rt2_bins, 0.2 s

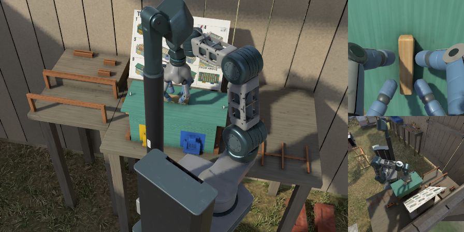R 273 360 211, 0 0 -100, 97 -25 0, 47, tips 0 -34 156, 32 0 156, 0 32 156, -32 0 156. Base. Camera -606 -364 1223, 54 46 -70, 66 -75 2

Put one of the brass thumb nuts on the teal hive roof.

0 128 128 133 128 128 128 197 128 128 129 128 128 129 128 128 129 127 128 129 128 128 128
